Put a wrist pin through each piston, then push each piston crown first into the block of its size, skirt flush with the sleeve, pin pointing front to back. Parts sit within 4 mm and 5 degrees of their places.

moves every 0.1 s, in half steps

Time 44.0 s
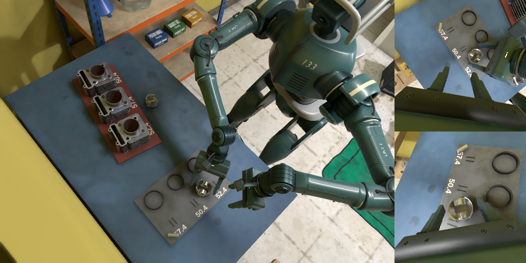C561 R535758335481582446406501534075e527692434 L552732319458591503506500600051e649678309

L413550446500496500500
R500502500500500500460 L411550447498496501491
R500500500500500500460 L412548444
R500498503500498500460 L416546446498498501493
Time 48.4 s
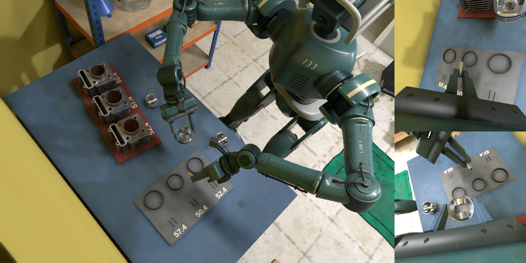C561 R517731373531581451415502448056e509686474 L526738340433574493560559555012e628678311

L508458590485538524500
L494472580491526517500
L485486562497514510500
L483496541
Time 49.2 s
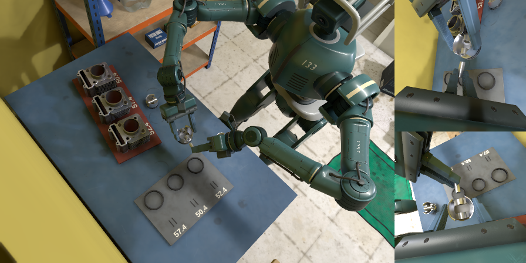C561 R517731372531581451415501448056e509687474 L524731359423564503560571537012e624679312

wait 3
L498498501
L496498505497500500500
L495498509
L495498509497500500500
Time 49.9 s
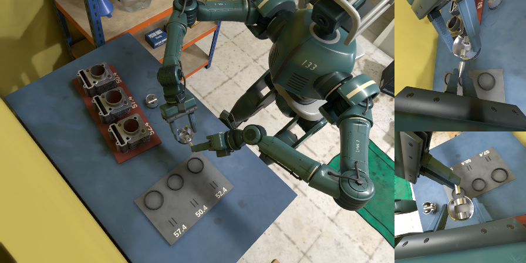C561 R517731373531581451415502448056e509687474 L524731360423564502561571536012e622678313

L495500509499498498500
L495500509
L495500509e488494504
L495500509e488494504
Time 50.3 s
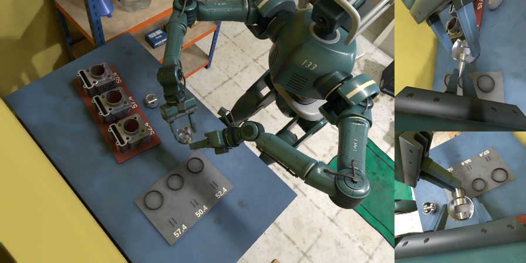C561 R517731372531581451415502448056e509687474 L522731362424565501561571536012e619678314

L495500509
L495502509
L495500509
L495500509
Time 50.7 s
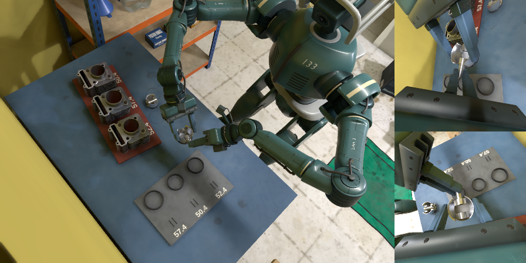C561 R517731372531581451415501448056e509686474 L521731364424565501561571536012e617678315

L495500509
L495500509
hold
L500498503
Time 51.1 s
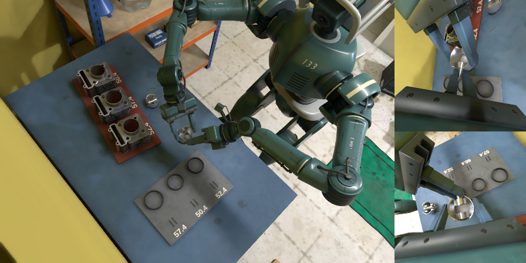C561 R517731373531581451415501448056e509686474 L520731366424565501561571536012e615678316

R500498500
hold
L498500501
L498500501500500500511
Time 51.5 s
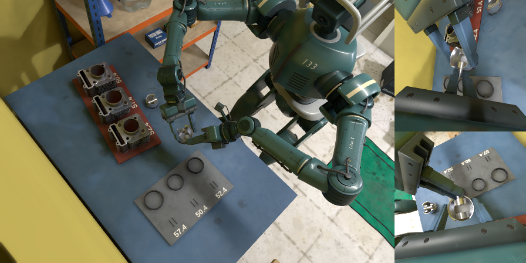C561 R516731373531582451415501448056e509686474 L520731366424565501561571536012e615678316

L500500500
hold
hold
L502502496
L506502488501502502500
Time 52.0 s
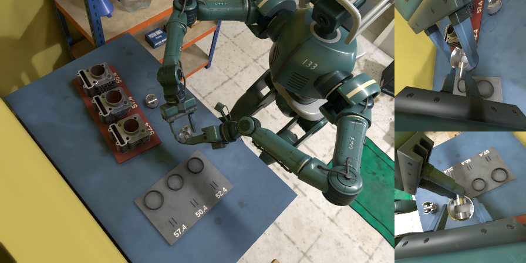C561 R517731373531582451415501448056e509686474 L520731366424565501561571536023e615678315

L510500480502502503500
L510496474505500504500
L505494474512502509500
L499492476520504513500
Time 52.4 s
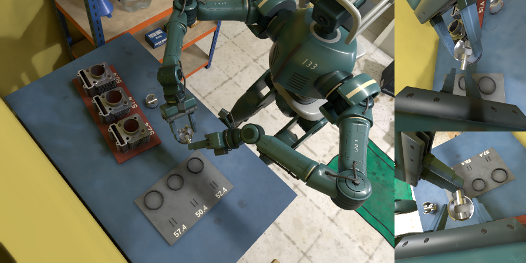C561 R517731373531581451415501448056e509686474 L522730361421562505558571539023e622680313

L493492480522504516500
L490492490520502513500
L490496500515500509500
L489498511e490504503
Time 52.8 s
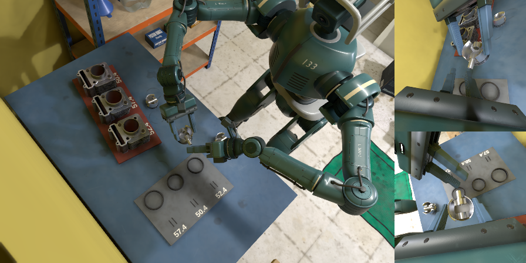C561 R517731373531581451415501448056e509686474 L520729358416553515552570548023e628684311

L489500519e479498506
L489500521e481506505
L489504519e479510506
L491504515
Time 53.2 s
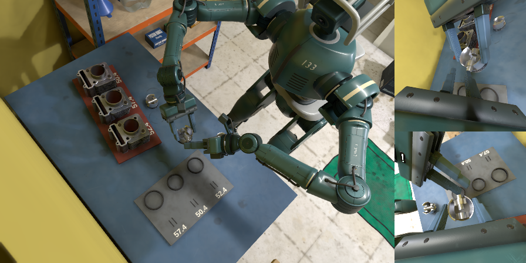C561 R517731373531581451415502448056e509687474 L518729362416552515552570548023e624685312

L496500511496504498500
L499498508491512495500
L497496510490514493500
L496498511490512493500
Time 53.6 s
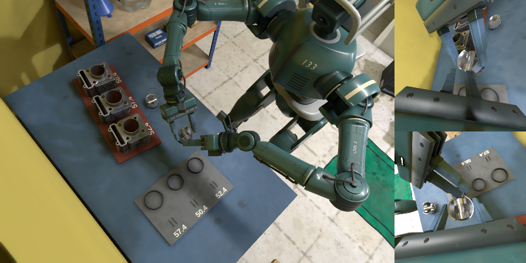C561 R517731373531581451415501448056e509687474 L517729364419556517557571541023e621681313

L495500509492508496500
hold
L504502495
L509500485
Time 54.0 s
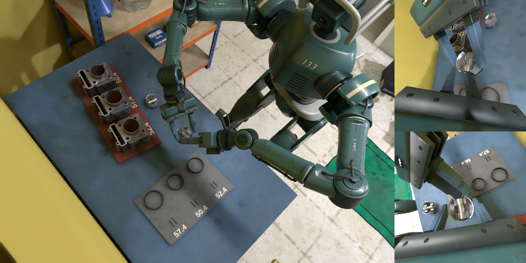C561 R516731373531582451415501448056e509686474 L516729365420558518560571537022e620678314

L517500469
L527498456
L524498462e538484491
L513500480
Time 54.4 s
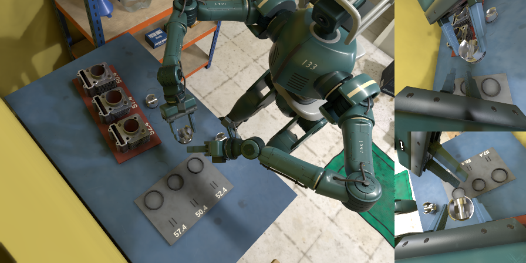C561 R517731372531581451415501448056e509687474 L521729358420558518560571537023e627677312

L502500496
hold
hold
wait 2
R490500507500508500500 L517494499
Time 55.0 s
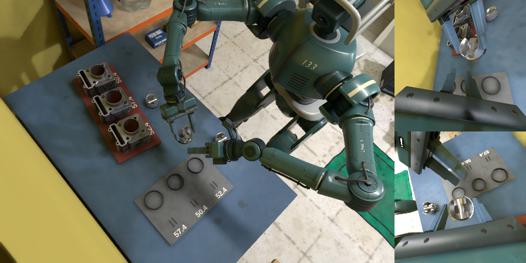C561 R516731373531581451414502448056e509687474 L522729357420558518560571537023e627676312

R477500515500518500500 L542486498
R461500528500528500500 L573474497
R446500539500538500500 L596466497
R435500547500548500500 L604464498
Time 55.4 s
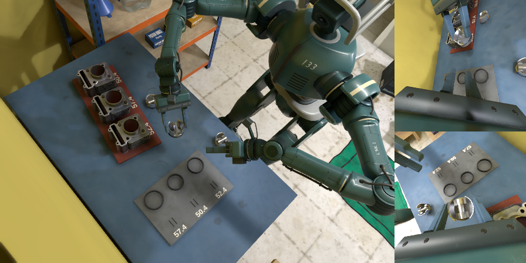C561 R507731379518581445404501471056e508685482 L539723356420557518560571537023e642675310

R426500555500554500500e502478564 L602466498e612494507
R421500558500556500500 L580474499e590500512
R420500559502558499500 L551482501e560510509
R421502558502558499500 L523492500
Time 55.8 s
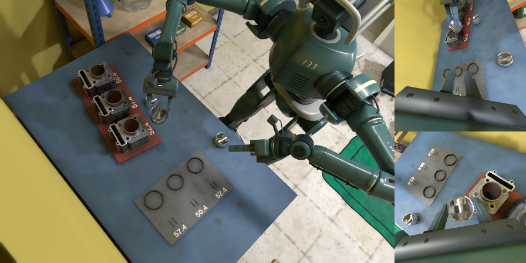C561 R490731392494582443401502513056e509681496 L554717357420557519560571537023e662676311

R421504558500556500500
R421502561500556500500
R422502563500558500500
R422502563500558500500
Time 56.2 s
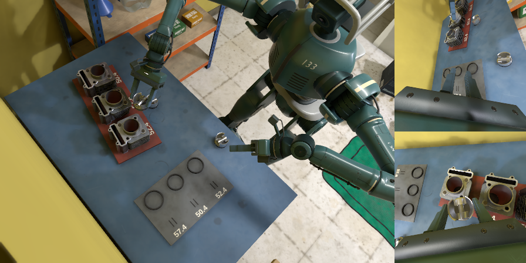C561 R472732405470581450416502554056e511679503 L554717356420557519560571537023e663676311

R426502562500556500500
R434500556500550500500
R444500548500542500500
R460500533500532500500
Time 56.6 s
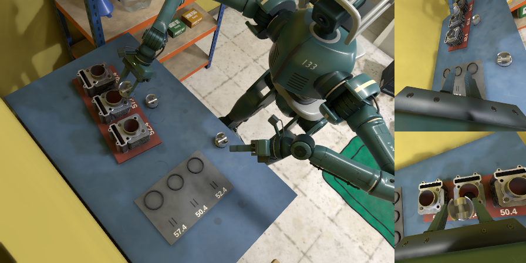C561 R459732417455581464439502579056e512679506 L554717356420557519560571537023e663676311

R474502522500520500500
R489500511500510500500
Re501492502
hold
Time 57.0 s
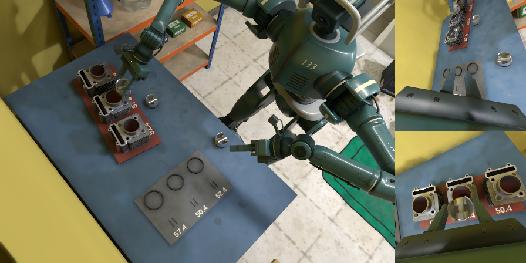C561 R456732419452581467445502583056e512679506 L554717356420557519560571537023e663676311

hold
hold
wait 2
R485502491
R468504482
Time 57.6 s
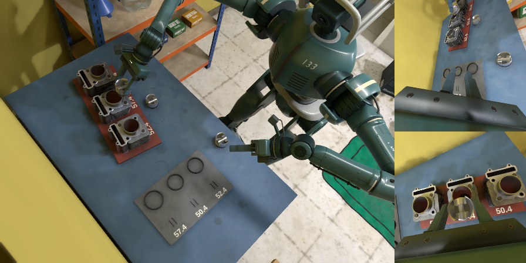C561 R455732418452581467445502583056e511679505 L554717356420557519560571537023e663676311

R459508476
R456512476
R473516485500500500500
R491518495
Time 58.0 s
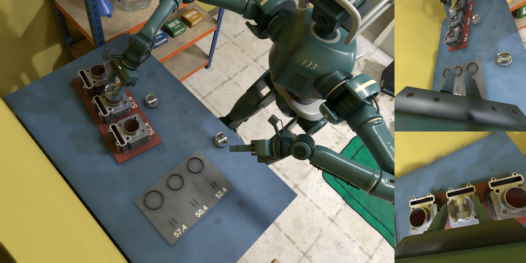C561 R447735414453582467445502583056e510681497 L554717356420558519560571537023e663676311

R500518500
R500516500
R500516500
R502520499
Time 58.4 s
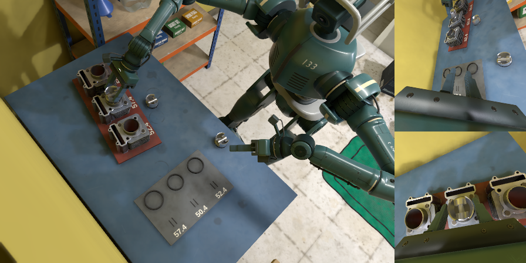C561 R447738414452581467445502583056e509682497 L554717357420557519560571537023e663676311

R502526499 L500502500
R500532500
hold
R500514500502498499510
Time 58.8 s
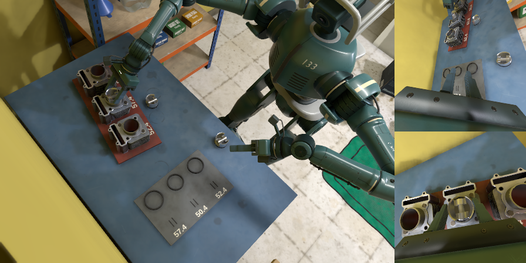C561 R447741414452581467445501583056e509683497 L554718357420557519560571537023e663676311

R502508499500498497508
hold
hold
R497506502
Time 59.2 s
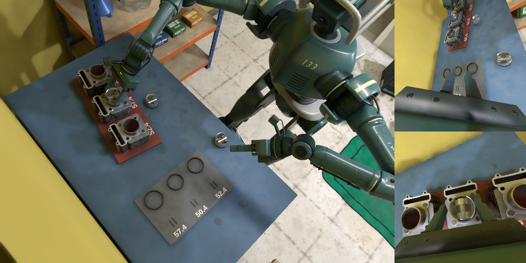C561 R448741413453582467444502583064e509683496 L554717356420557519560571537023e663676311

R498494504
R498482504503502500500
R500468500
R502468499
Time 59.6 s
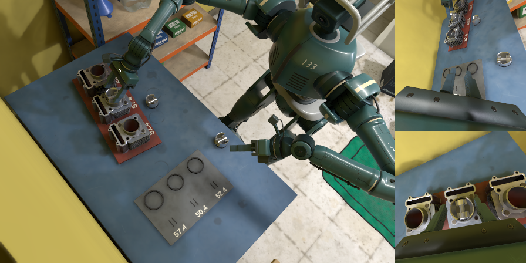C561 R447737414452582468445500583064e509682496 L554717356420557519560571537023e663676311

R500482500
hold
hold
R500500500501500502485
hold
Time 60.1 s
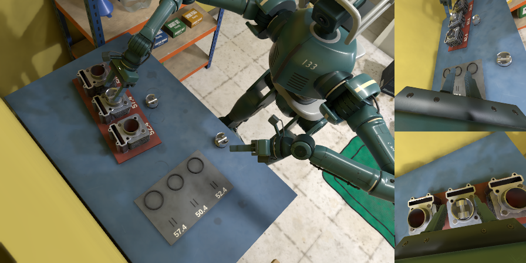C561 R447735414452582468445500583062e509681497 L554717357420557519560571537023e663676311

hold
hold
R500502500
R500508500
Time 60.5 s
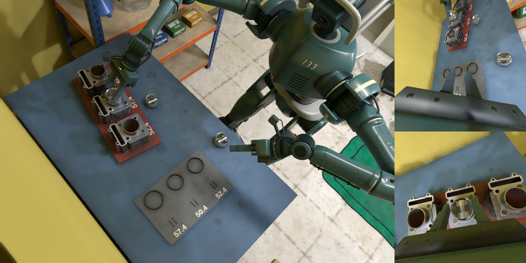C561 R447735414452582468445500583049e509681497 L554717357420557519560571537023e663676311

R500516500
R500516500
R500512500
R500512500
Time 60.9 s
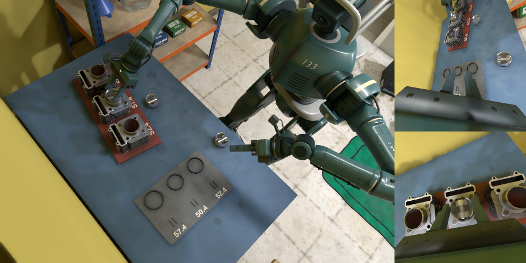C561 R447738414452582468445500583050e509682496 L554717357420557519560571537023e663676311

R500516500
R500512500e499496496
R501508502
R501508502
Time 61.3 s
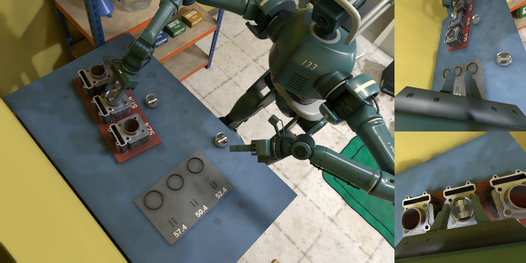C561 R447740414452582468445500583049e509682496 L554718356420557519560571537023e663677311

R500510500
R500510500
R500504500
R500506500
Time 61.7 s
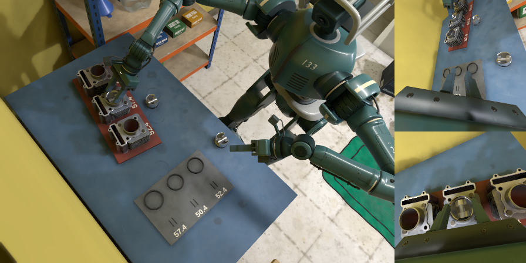C561 R447741414452582468445500583049e509682496 L554717357420557519560571537023e663677311

hold
hold
hold
R503486500
R512472503500500497505
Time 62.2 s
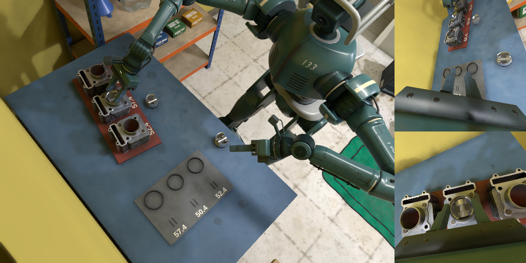C561 R448739414452582469445500583049e509682496 L554718356420558519560571537023e663677311

R543478513
R578502526500500500511
R596526532
R601544533500500500506
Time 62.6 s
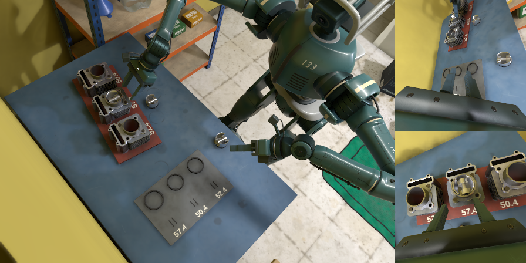C561 R465741420452582468445500583065e512681506 L554717357420557519560571537023e663677311

R598550533
R592546530e514512537
R570534522
R545522513
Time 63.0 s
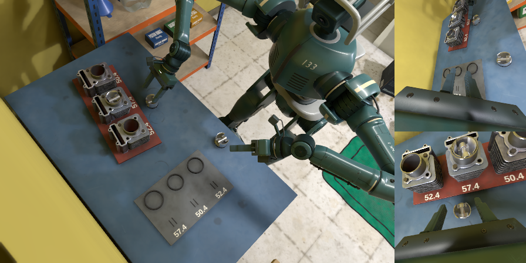C561 R482749425452582468445500583066e514684514 L554717357420557519560571537023e663677311

R523514507
hold
hold
hold
hold
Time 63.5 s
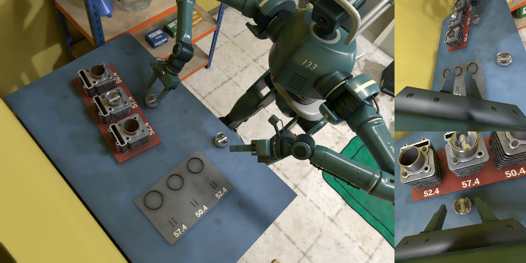C561 R484751426452582468445500583066e515685515 L554717356420557519560571537023e663677311

R493510498
R489524496
R492538496
R496542498
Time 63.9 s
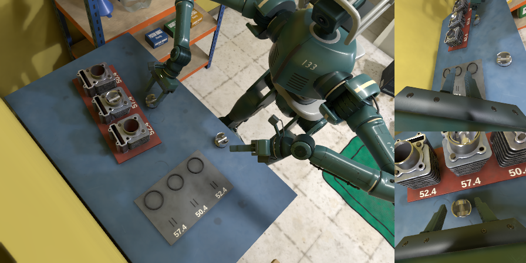C561 R482756425452582468445500583066e514687514 L554717356420558519560571537023e663677311

R497536500
R498524501
R500512500
hold
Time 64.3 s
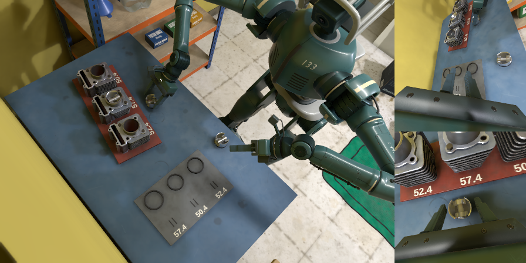C561 R482761425452582468445500583066e514690513 L554717357420557519560571537023e663677311

hold
R500500500500500500460
R500500500500500500460
R500500500500500500460
